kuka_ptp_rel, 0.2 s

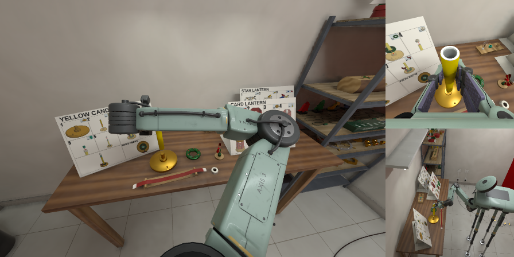R joints 41 108 -68 131 63 -98 -90, 705 153 1038, 81 -3 -58, -4 -100 0, 23. Torso joints 598. Base. Camera 243 0 1343, 81 0 -59, 0 -100 0

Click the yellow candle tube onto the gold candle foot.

PTP_REL {A1 -0.14, A2 -0.44, A3 -1.06, A4 0.68, A5 -0.92, A6 0.11, A7 0.80}
GRIP(0.0)
